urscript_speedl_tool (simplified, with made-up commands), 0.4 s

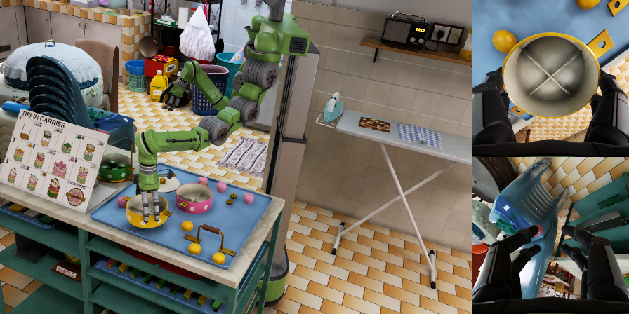R -286 807 2097, -52 85 8, 40 33 -86, 35, tips 18 -26 147, 18 25 146, -18 25 146, -18 -26 146. L -218 863 1227, -1 100 0, 37 0 -93, 126, tips 19 76 145, 18 -75 145, -18 -74 146, -18 75 145. Base. Camera 1761, 5 46 89, 99 -11 0

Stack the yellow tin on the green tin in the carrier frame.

right: speedl(in_tool([0.000, 0.000, 0.000, 0.00, 0.00, 0.00]), a=5)
right: rq_move(183)
right: set_thumb([0.000, 0.000, 0.000])
right: set_index([0.000, 0.000, 0.000])
right: set_middle([0.000, 0.000, 0.000])
right: set_ring([0.000, 0.000, 0.000])
left: speedl(in_tool([-0.051, -0.098, -0.228, 0.00, 0.00, 0.00]), a=5)
left: rq_move(14)
left: set_thumb([0.000, 0.000, 0.000])
left: set_index([0.000, 0.000, 0.000])
left: set_middle([0.000, 0.000, 0.000])
left: set_ring([0.000, 0.000, 0.000])
set_base([0.000, 0.000, 0.000])
